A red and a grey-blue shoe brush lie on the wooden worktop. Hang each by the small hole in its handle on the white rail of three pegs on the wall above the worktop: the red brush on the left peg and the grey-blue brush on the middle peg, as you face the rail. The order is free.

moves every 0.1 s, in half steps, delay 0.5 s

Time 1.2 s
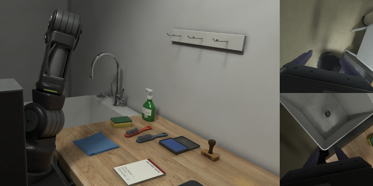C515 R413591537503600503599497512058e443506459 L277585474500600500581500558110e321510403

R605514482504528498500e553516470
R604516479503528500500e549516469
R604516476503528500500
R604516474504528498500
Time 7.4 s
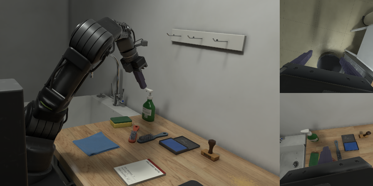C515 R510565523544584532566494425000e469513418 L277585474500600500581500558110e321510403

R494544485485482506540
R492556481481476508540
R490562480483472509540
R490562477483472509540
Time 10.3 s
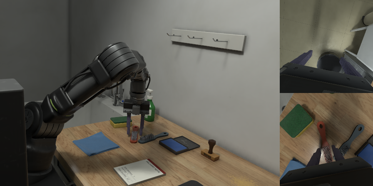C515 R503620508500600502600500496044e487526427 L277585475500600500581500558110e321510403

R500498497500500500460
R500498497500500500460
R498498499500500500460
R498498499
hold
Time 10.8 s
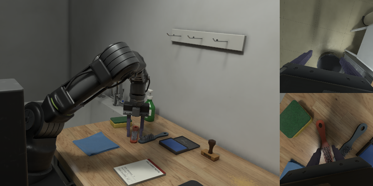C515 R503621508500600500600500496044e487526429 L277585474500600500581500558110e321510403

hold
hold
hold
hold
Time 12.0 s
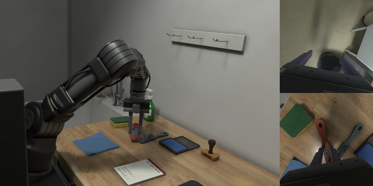C515 R503613508501600501600499495030e481520429 L277585475500600500581500558110e321510403

R513428520521522479500
R514430518523522480500
R512428517525520481500
R512426517525520481500
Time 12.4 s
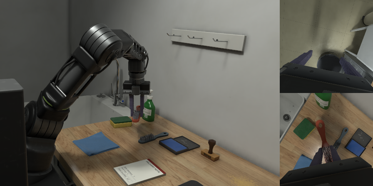C515 R505592511512599509598489485030e470513424 L277585475500600500581500558110e321510403

R512428517526520479500
R511428519527520481500
R511426519528518484500
R511426519528516484500e489498484
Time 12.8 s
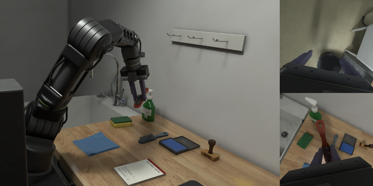C515 R508576515530593522591479466030e466511418 L277585475500600500581500558110e321510403

R512426517531516483500e489498484
R512426517532516484500e485498486
R511424516532516484500
R509424517531514486500
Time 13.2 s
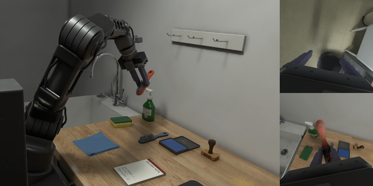C515 R510560519546582533581475447030e462510414 L277585474500600500581500558110e321510403

R509424517531512486500
R511426516534512486500
R509426515534512486500
R507430513533510487500
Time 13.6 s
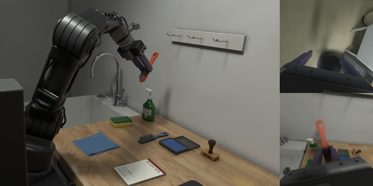C515 R513544524560567544571480433030e459509411 L277585474500600500581500558110e321510403

R507444510526506489500
R505462506518504493500
R503480502
R501494498
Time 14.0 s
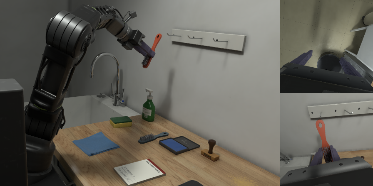C515 R515527528571548551562491422030e455508410 L277585474500600500581500558110e321510403

hold
hold
hold
hold
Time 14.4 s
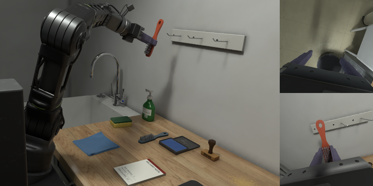C515 R516517530576535555558501419030e453507411 L277585474500600500581500558110e321510403

hold
R501500496
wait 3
R513512510
R523528523
R530536530501500498500
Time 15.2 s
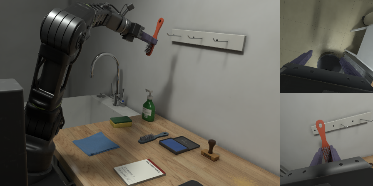C515 R516517530576535555558501419030e453507410 L277585474500600500581500558110e321510403

R531538532
R526530525501498498500
R519520515
R515514509
R514512508501500498500
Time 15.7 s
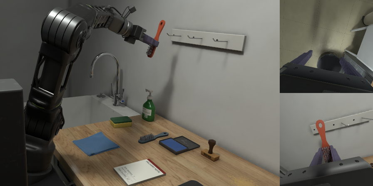C515 R520521534576535554558500418030e453506415 L277585474500600500581500558110e321510403

R517512508
R517512508501500498500
R517510511504500495500
R520508510506500492500
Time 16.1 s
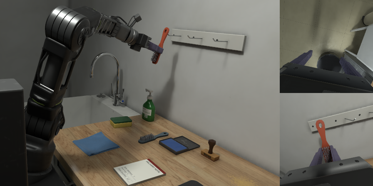C515 R525528539576534555558500419030e453505420 L277585475500600500581500558110e321510403

R523504513509500489500
R525502517511500486500
R527504518512500484500
R526504515513500483500
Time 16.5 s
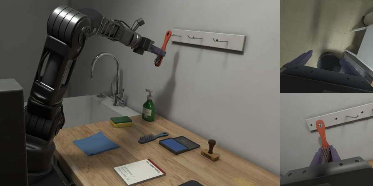C515 R529530542577532555558500419030e453504423 L277585474500600500581500558110e321510403

R526502515513500483500
R525502517512500484500
R522500514509500485500
R517500511507500488500
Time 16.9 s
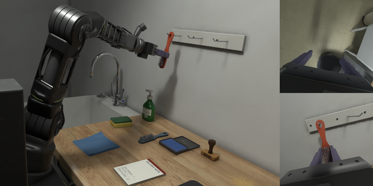C515 R534532546579522557558500419030e453504429 L277585474500600500581500558110e321510403

R508498503505498494500
R501496498
hold
hold
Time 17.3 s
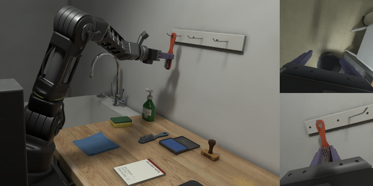C515 R540533550581507558558500419030e454504436 L277585475500600500581500558110e321510403

hold
hold
hold
hold
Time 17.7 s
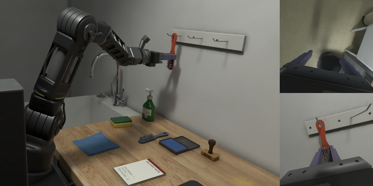C515 R542533551581502559559500419030e455504438 L277585475500600500581500558110e321510403

hold
R498496496500500500528
hold
R500498497
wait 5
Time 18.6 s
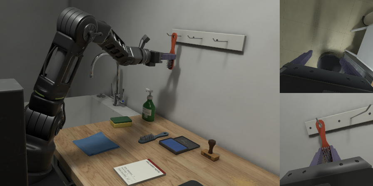C515 R542533551581502559559500419030e455504438 L277585475500600500581500558110e321510403

hold
hold
hold
R481498483
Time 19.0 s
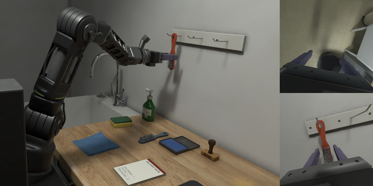C515 R542533551581502559559500419058e455504438 L277585475500600500581500558110e321510403

R460498467
R441500452
R431510442496500505500
R439532441489500514500
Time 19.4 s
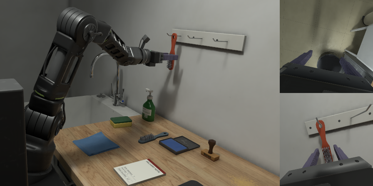C515 R542533551581502559559500419058e455504438 L277585475500600500581500558110e321510403

R457552444483502522500
R477566455481502525500
R494572465478500529500
R502572471477498530500
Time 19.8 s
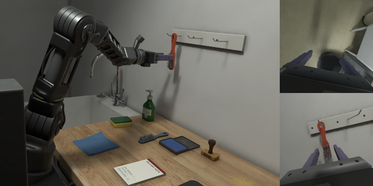C515 R532534544581502559559500419058e454504425 L277585475500600500581500558110e321510403

R500572470477498530500
R500572470477500530500
R500570470477500530500
R498570470478498529500
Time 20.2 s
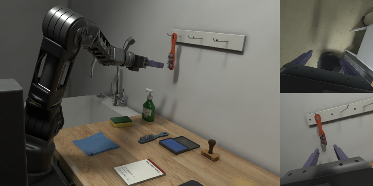C515 R524546533579522557558499419058e452505415 L277585474500600500581500558110e321510403

R499568469478498529500
R499568469477500530500
R496568469477500530500
R494568468477498530500e535510514
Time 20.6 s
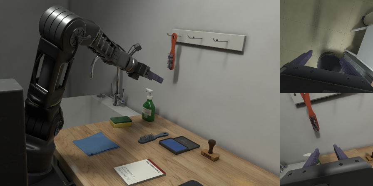C515 R524562527571549551559498420058e452506415 L277585474500600500581500558110e321510403

R496568466478498529500e535512517
R497568468478498529500
R496566469478498529500
R494564468478498529500
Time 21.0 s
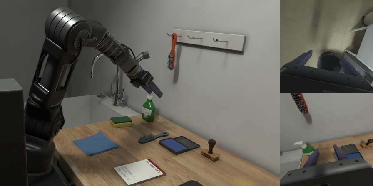C515 R524578521557571542560498420058e457507417 L277585474500600500581500558110e321510403

R496564466478498529500
R497562468478498529500e529512545
R496556469481498528500
R497542475486500522500
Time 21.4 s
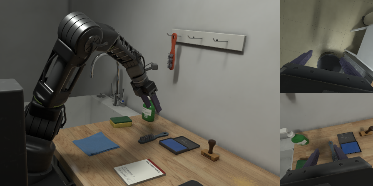C515 R523593514539587529562498422058e463509422 L277585474500600500581500558110e321510403

R498526483490500513500
R499512489
R499502494499500502500
hold
